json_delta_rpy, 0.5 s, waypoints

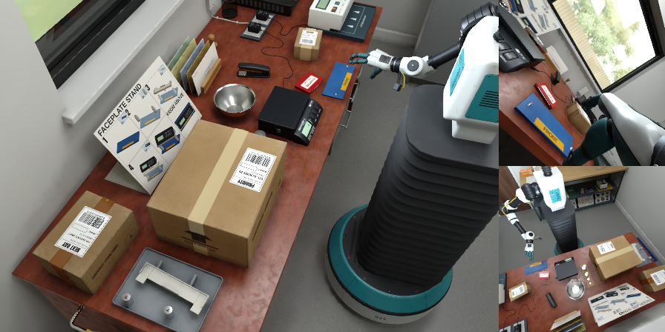R 309 -439 107, 51 -38 -77, 83 0 56, 96, tips 15 -12 123, 24 105 124, 6 106 125, -10 40 66, -22 39 60. Base. Camera 363 1059 1284, 17 -59 -79, -96 -27 -1

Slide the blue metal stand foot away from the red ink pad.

{"arm": {"position": {"x": 69.5, "y": -33.1, "z": -39.9}, "rotation": {"roll": 21.5, "pitch": 25.5, "yaw": 5.2}, "thumb": {"thumb_x": -0.1, "thumb_y": 0.3, "thumb_z": 0.1}, "middle": {"middle_x": -0.6, "middle_y": 0.0, "middle_z": 0.0}, "ring": {"ring_x": -0.1, "ring_y": 0.0, "ring_z": 0.0}, "little": {"little_x": 0.3, "little_y": 0.1, "little_z": 0.0}}, "base": {"forward": -0.1, "left": 0.0, "turn_left": 0.0}}
